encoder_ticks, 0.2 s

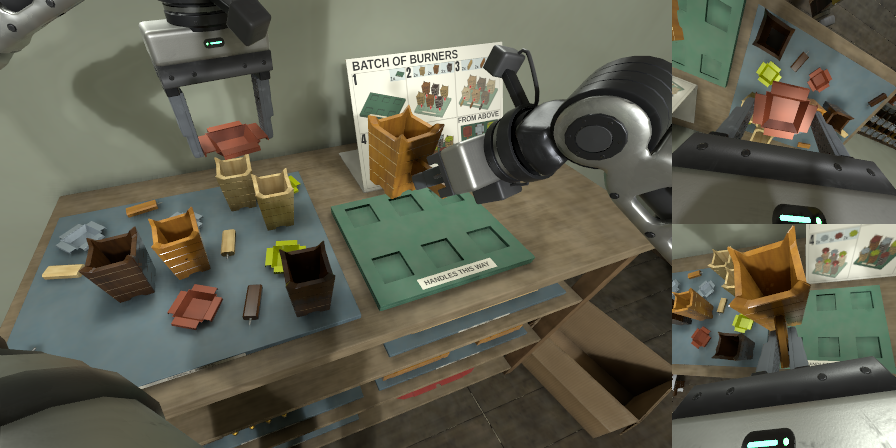R joints 64 16 -55 106 56 -78 18, 470 76 1089, 37 59 -71, 84 -55 -2, 13. L joints 98 67 -71 113 -75 113 107, 365 304 1148, -2 0 -100, -84 54 1, 77. Torso joints 463. Base. Head 26 45. Camera 113 37 1339, 63 32 -71, 45 -90 0
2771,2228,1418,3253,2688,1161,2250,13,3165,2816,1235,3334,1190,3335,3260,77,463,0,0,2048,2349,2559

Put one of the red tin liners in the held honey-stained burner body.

2771,2229,1419,3253,2689,1161,2250,0,3288,2679,1100,3232,1219,3290,3290,73,463,0,0,2048,2349,2559
